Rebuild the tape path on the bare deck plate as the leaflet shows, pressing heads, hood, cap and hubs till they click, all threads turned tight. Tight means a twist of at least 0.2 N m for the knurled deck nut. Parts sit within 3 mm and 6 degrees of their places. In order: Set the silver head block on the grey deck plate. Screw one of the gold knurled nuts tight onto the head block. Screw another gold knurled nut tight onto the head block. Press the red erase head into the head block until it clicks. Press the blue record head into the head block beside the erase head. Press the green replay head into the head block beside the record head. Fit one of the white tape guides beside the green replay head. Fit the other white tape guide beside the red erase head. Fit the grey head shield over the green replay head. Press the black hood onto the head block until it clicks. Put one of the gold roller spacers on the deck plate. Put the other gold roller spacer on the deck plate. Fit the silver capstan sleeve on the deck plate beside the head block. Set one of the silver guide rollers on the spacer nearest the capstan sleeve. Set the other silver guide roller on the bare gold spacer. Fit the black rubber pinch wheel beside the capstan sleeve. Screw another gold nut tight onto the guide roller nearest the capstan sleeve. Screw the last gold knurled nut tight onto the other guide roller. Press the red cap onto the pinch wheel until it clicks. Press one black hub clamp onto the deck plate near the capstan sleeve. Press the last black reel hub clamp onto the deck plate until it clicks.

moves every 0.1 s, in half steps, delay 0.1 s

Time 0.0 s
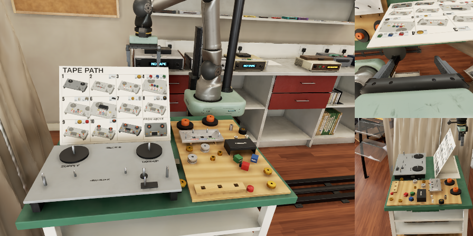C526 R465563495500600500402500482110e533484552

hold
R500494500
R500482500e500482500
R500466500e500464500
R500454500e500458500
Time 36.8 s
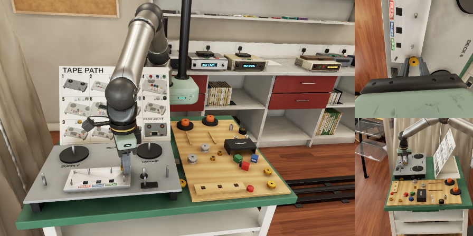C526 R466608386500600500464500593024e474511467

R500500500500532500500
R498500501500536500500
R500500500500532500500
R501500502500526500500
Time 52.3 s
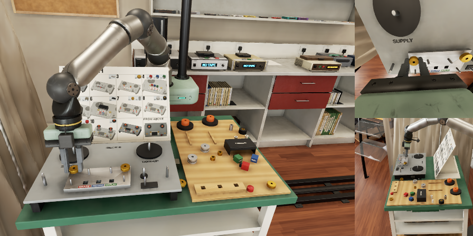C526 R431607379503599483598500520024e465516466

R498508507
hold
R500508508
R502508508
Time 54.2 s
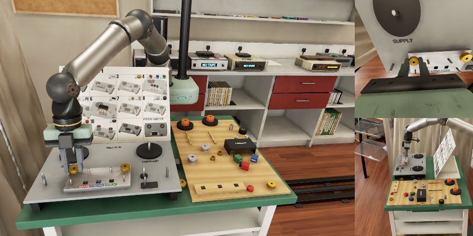C526 R431607379503599484598500520024e465517465

hold
hold
hold
hold
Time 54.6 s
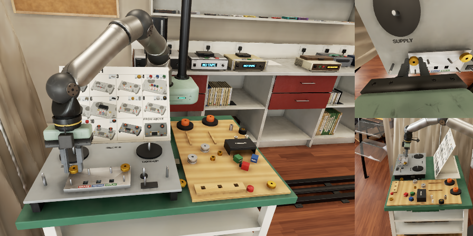C526 R431607379503599484598500520024e465517465

hold
R499498498
R499494498
hold
R499492498
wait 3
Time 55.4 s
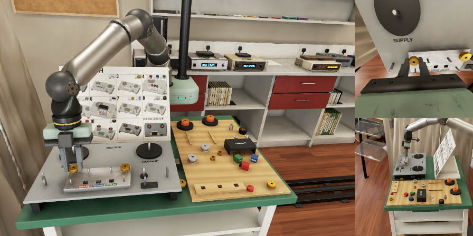C526 R431606379503599484598500520024e465517465

hold
R500494500
R500488500
R500490500
R500496500
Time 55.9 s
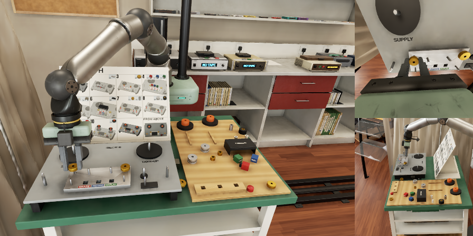C526 R431604379503599484598500520024e465516466

hold
hold
R500500500500488500500
R500500500502474499500
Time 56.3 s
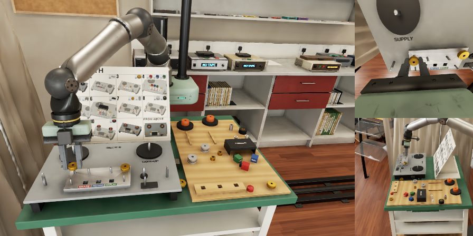C526 R431604379504599484597500524024e464516466

R501500502502458499500
R501500502500444500500
R502500501500438500500
R501500502499442498500
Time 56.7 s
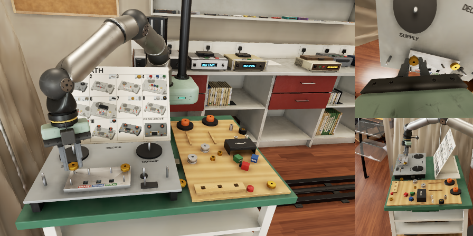C526 R431604379509599488580500560024e459518466

R501500502498454499500
R500500500498468499500
R502500499499484498500
hold
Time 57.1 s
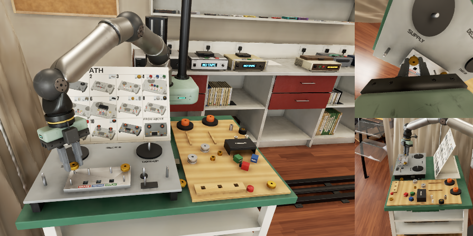C526 R432604379513599489563500578024e456519466

R500498500500500500500
hold
R500500500
R500504500
R500506500499500502500
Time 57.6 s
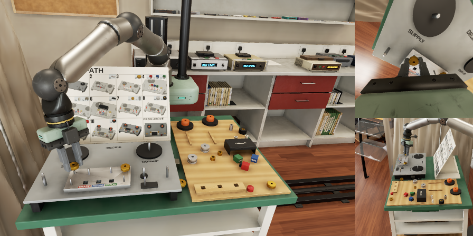C526 R432604379514598490562500578024e456519466

R500508500
R500508500
R498512501
R500510500
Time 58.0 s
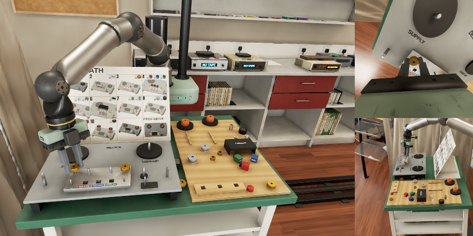C526 R432606379513599489562501578024e456520466

R500506500
R500502500
hold
hold
R500502500500516500500
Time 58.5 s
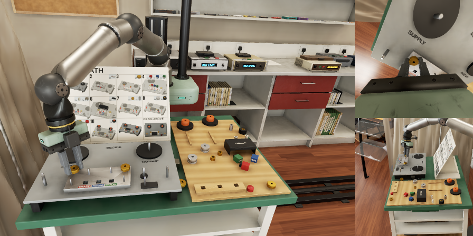C526 R431607379513599489562501578024e456520465

R500502500500532500500
R500502500500544500500
R500502500500550500500
R500502500500552500500
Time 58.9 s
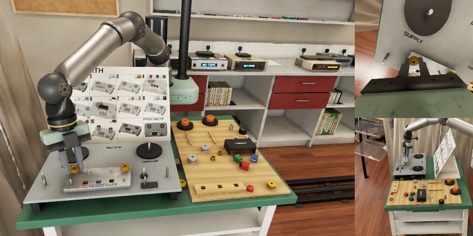C526 R431607379510599486578501563024e459518466

R500502500500552500500
R500502500500546500500
R500502500500536500500
R500496500500522500500
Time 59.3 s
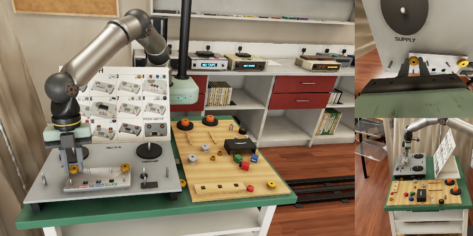C526 R431607379504599484597501526024e465516466

R500492500
R500490500
hold
hold
R500496500498500501510
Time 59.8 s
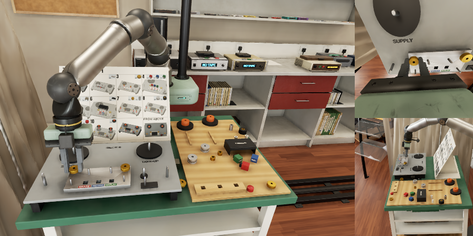C526 R431607379503599484598501520024e465516466

R500500500
R501506502
hold
hold
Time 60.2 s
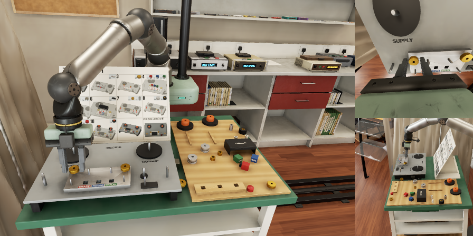C526 R431607379502598483598501520034e466516466

R498502501500500500492
hold
R500500500
hold
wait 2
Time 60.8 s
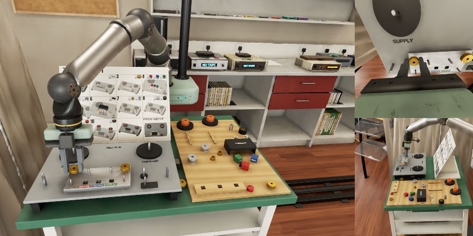C526 R431607379502598483598501520026e466516466

R491502484501498498500
R489504470
R507504481
R524504505499498502500
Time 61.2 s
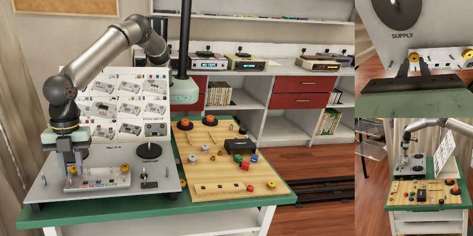C526 R432608376504599484598499521026e464521464

R520500534
R503500553501496498500
R486500538501496498500
R474500504501496498500
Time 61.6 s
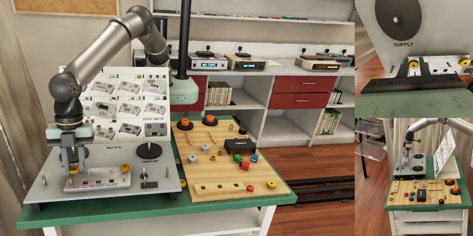C526 R431608383504598483597500523027e465514467

R482500466502496499500
R499500446500498500500
R514500463499500502500
R525500501499498502500
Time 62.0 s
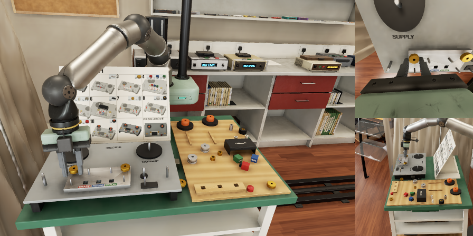C526 R432608376506599484597499526027e463520464

R518500534
R501500552500498500500
R486500538499496498500
R475500501501496498500
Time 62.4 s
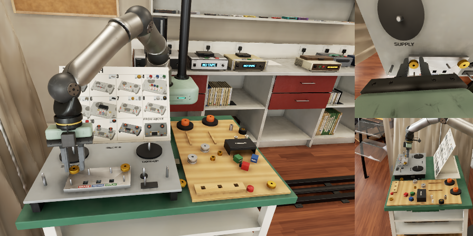C526 R430608383505598483596500528026e464513467

R483500465502496499500
R501500448
R517500466499500502500
R525500501499498502500
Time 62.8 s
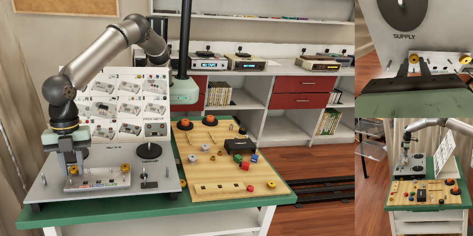C526 R432608376506599484595499530026e463521464

R516498535
R499500552499496498500
R483500534501496498500
R475500499503496497500
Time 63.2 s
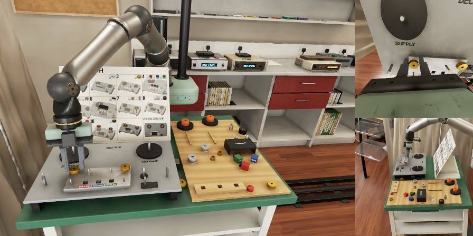C526 R430608383505598483595501532027e464514467

R485502465502496499500
R504500449
R519500465499500502500
R527500500497498503500
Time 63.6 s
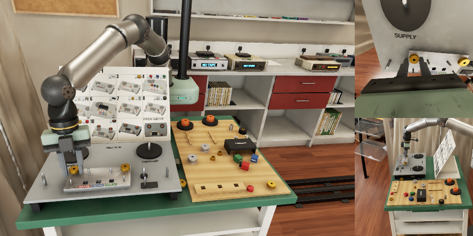C526 R432608376507599485594499535027e462521464

R515500535498496501500
R495500554
R481500535501498498500
R474500497501496498500
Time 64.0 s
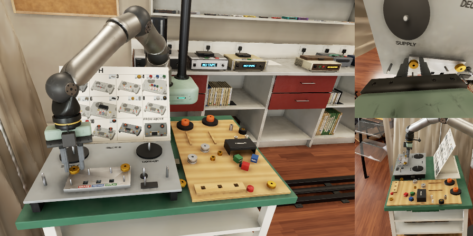C526 R430608383506598484593501537027e463514467

R487500462502496499500
R506500448
R520502467497498503500
R526500503
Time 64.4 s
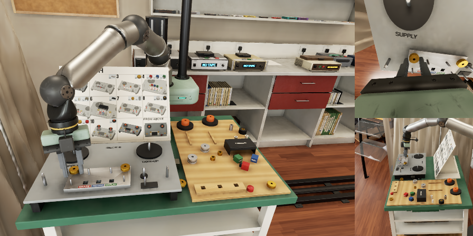C526 R432608376508599485592499540027e461521464

R513498536498498501500
R494500552501496498500
R479500533
R474500497501496498500
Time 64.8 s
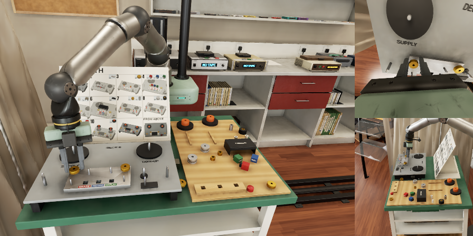C526 R430608383507598484591500542027e462514467

R489500464502496499500
R508500448501498502500
R523500466
R526500505497498503500
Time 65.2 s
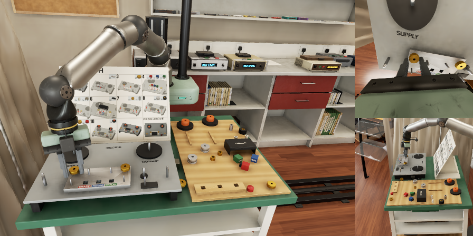C526 R433608376508599486589499545027e461521464

R511498538498496501500
R491500553
R477500534503498497500
R475500495503496497500
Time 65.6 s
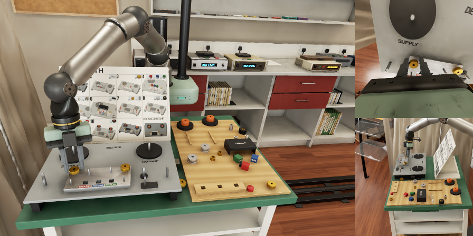C526 R430608383507598484589501546027e462514467

R491500463502496499500
R512500449
R523500466497498503500
R524500505
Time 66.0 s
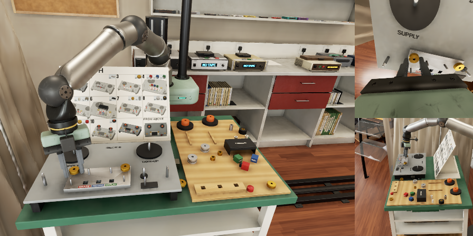C526 R433608376509599486587498549027e460522464

R509500537498498501500
R488500551
R476500532503496497500
R475500495
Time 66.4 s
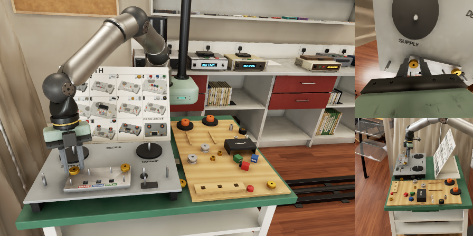C526 R430608383508598484587501550027e461515467

R493500462502496499500
R514500448
R525500470497498503500
R524500505
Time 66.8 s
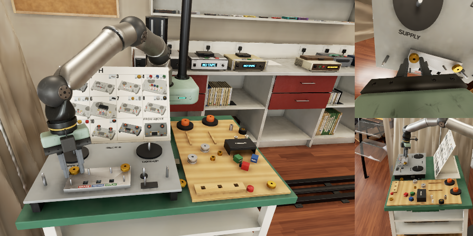C526 R433608377510599488585498553028e459523464

R508500535496498501500
R486500550500496500500
R472500533
R473502500505498496500
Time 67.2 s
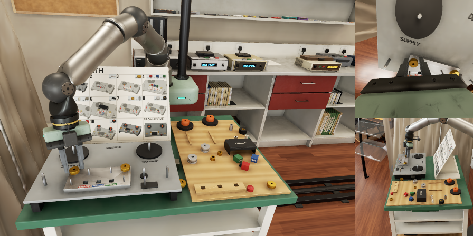C526 R430608382509598485583501555026e460515467

R490502480504496499500
R507500475
R509500474496500501500
hold
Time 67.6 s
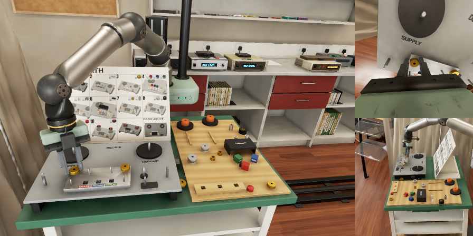C526 R431608380511599488582499558028e459519465

hold
R496500480
R502500470
R514498483
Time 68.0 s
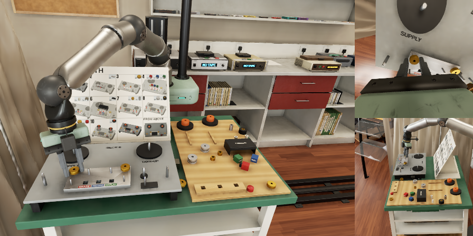C526 R433608377511599488582498558029e459523464

R520498511497498503500
R504498536
R482500551502498499500
R464502540506498498500
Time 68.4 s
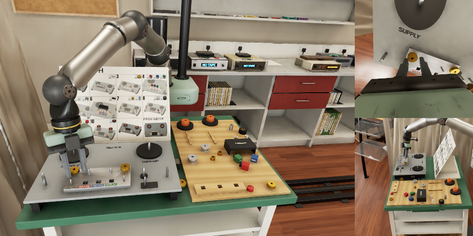C526 R433608378510598484581502559030e461518466

R467500508506498498500
R494502485502498499500
R518500482498498501500
R516500485
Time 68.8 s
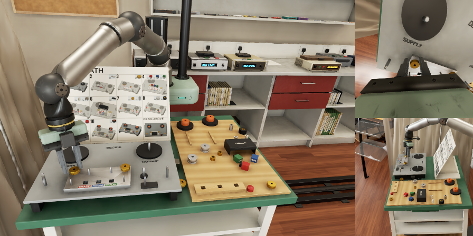C526 R430608381511599488579499561027e458519466

R508500491
hold
hold
R500500500500500500474
hold
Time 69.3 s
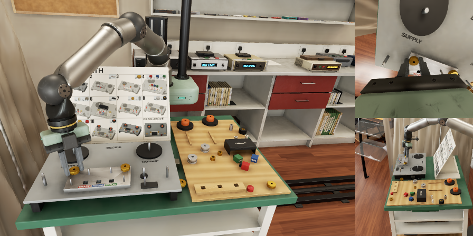C526 R431608379511599487579499561026e459519465

hold
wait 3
R500500500500502500500
R500500500500514500500
R500500500500528500500
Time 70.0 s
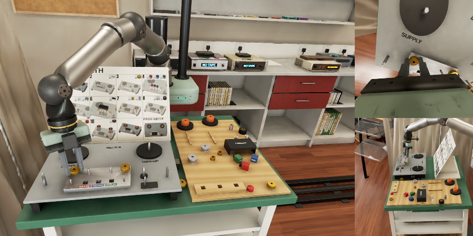C526 R431608379511598487580500560025e459519465

R500500500500536500500
R500500500500542500500
R500500500500544500500
R500500500500542500500
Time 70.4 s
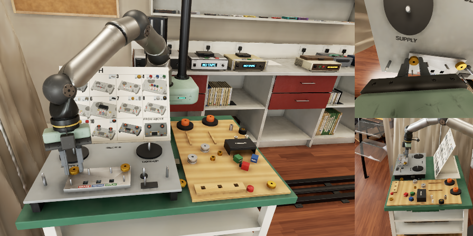C526 R431608379506598484595500532025e463517465

R500500500500538500500
R500500500500532500500
R500500500502518499500
R500500500502508499500
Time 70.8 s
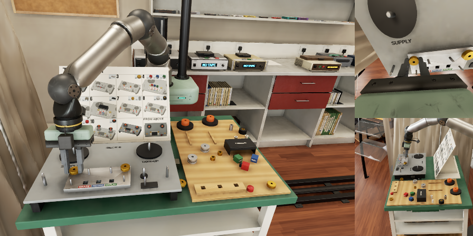C526 R431608379502599483599500511025e467517465

hold
hold
R500500500500502500510
R500500500500502500507
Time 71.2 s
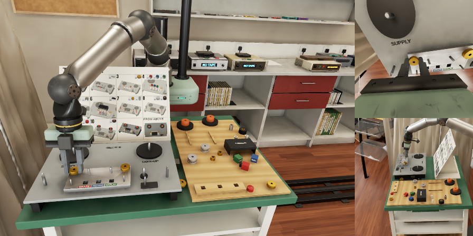C526 R431608379502599483599500510025e467517465

hold
hold
hold
hold
R501482502500500500503
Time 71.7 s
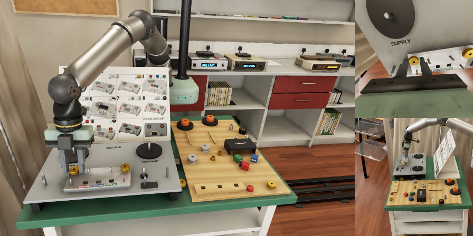C526 R431608379502599483600500509032e467517465

R503464503500498500500
R519454507501494502500
R539456511501492502500
R570472517501486502500
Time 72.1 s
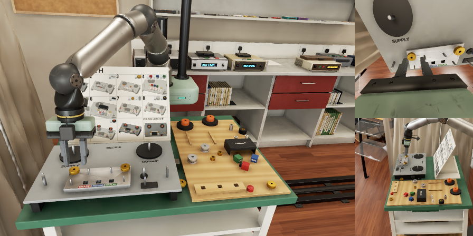C526 R434600380502599483599500512035e468513467

R592492523503478503500
R603500524506476505500
R603500524506476505500
R603500524503476503500
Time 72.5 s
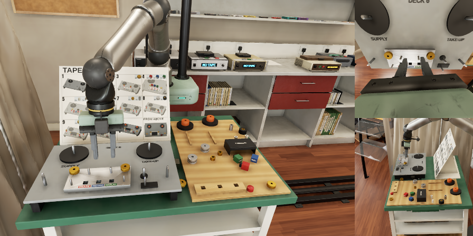C526 R455598385501599486596503528035e479505472

R605500523503476503500
R603500524503476503500
R603500524505476503500
R603502524505476503500e541490517
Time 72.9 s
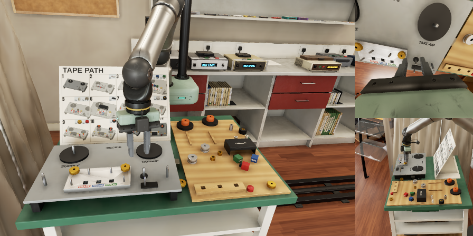C526 R478598391501599488589504546035e491499477

R605502523505476503500e539492518
R602500522503478503500
R603502524503478503500
R603504524505476503500
